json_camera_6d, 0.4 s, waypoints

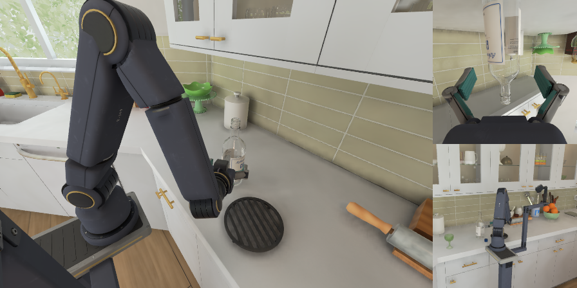R 36 66 553, 25 -22 94, -96 -15 22, 96. Camera 512, 0 -83 -56
{"arm": {"position": [0.036, 0.066, 0.553], "rotation": [-0.092, 0.965, 0.246, -0.964, -0.148, 0.219], "gripper": 0.096}}

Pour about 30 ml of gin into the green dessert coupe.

{"arm": {"position": [0.043, 0.064, 0.572], "rotation": [-0.090, 0.965, 0.245, -0.965, -0.146, 0.220], "gripper": 0.096}}
